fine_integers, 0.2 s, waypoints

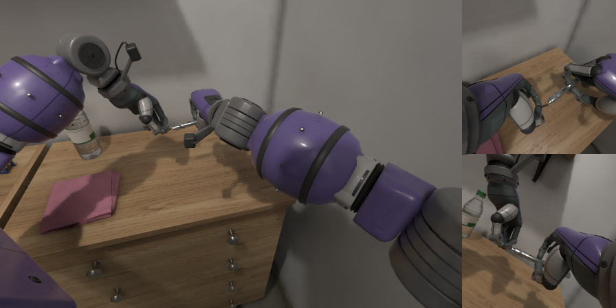R 551 357 155, 28 49 -83, 52 65 56, 1, tips 18 34 107, 20 55 109, 6 45 62, -10 43 56. L 484 409 138, -8 -57 -82, -79 -47 40, 0, tips 17 -39 106, 20 -51 108, 6 -44 67, -10 -42 59. Camera 179 43 453, 66 39 -64, 51 -86 0
55087,35711,15538,9195,27415,8748,106,1829,3398,10660,2014,5531,10853,622,4477,6210,-1000,4299,5577,48428,40879,13770,22724,-11476,2646,0,1733,-3935,10600,1997,-5078,10812,632,-4399,6658,-1019,-4174,5895

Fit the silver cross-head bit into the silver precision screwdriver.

55075,35703,15557,9193,27415,8749,16,1865,4254,10218,2071,4599,10222,623,4479,6201,-999,4290,5561,48429,40872,13788,22726,-11478,2647,0,1964,-4346,10400,2041,-4649,10512,633,-4413,6765,-1021,-4176,5902
